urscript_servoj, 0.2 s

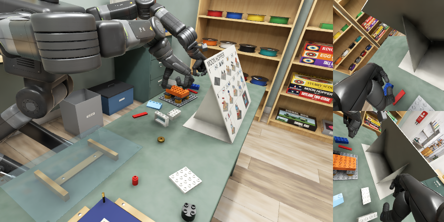R joints 107 42 -95 114 62 -71 67, 532 -101 897, 1 -1 -100, 98 20 1, 24, tips 17 19 106, 16 74 108, 6 43 74, -10 40 66, -22 39 59. L joints 118 25 -124 80 72 -68 96, 662 214 852, 0 0 -100, -81 -58 0, 4, tips 18 -32 106, 18 -59 108, 6 -43 74, -10 -41 66, -21 -39 59. Torso joints 190. Base. Camera 492 -760 1173, 1 87 -49, 100 3 8
servoj([1.8720, 0.7260, -1.6502, 1.9926, 1.0772, -1.2435, 1.1689]) # right
rq_move(190) # right
set_thumb([0.017, 0.019, 0.106]) # right
set_index([0.016, 0.074, 0.108]) # right
set_middle([0.006, 0.043, 0.074]) # right
set_ring([-0.010, 0.040, 0.066]) # right
set_little([-0.022, 0.039, 0.059]) # right
servoj([2.0611, 0.4419, -2.1664, 1.3994, 1.2647, -1.1875, 1.6770]) # left
rq_move(244) # left
set_thumb([0.018, -0.032, 0.106]) # left
set_index([0.018, -0.059, 0.108]) # left
set_middle([0.006, -0.043, 0.074]) # left
set_ring([-0.010, -0.041, 0.066]) # left
set_little([-0.021, -0.039, 0.059]) # left
set_torso([0.190])
set_base([0.000, 0.000, 0.0000])

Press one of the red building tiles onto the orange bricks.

servoj([1.8706, 0.7253, -1.6512, 1.9911, 1.0763, -1.2423, 1.1686]) # right
set_thumb([0.016, 0.019, 0.107]) # right
set_index([0.016, 0.075, 0.108]) # right
set_middle([0.006, 0.043, 0.073]) # right
set_ring([-0.010, 0.041, 0.066]) # right
set_little([-0.021, 0.039, 0.058]) # right
servoj([2.0843, 0.5486, -2.1680, 1.4959, 1.2273, -1.0174, 1.4394]) # left
rq_move(255) # left
set_thumb([0.018, -0.034, 0.106]) # left
set_index([0.019, -0.054, 0.108]) # left
set_little([-0.021, -0.039, 0.060]) # left
set_base([0.000, 0.000, -0.0001])
